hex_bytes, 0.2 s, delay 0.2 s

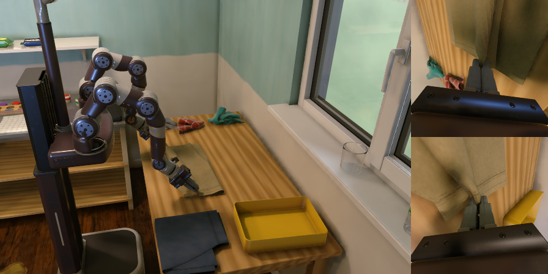R -37 1030 1365, 70 71 9, 70 -70 14, 9. L -232 1005 1765, 67 71 20, -71 70 -10, 5. Base. Camera 1074, 1 49 87, 100 -1 0

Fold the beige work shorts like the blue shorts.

7FE7D081C800800800F3581088F85F800800800FFF800800800
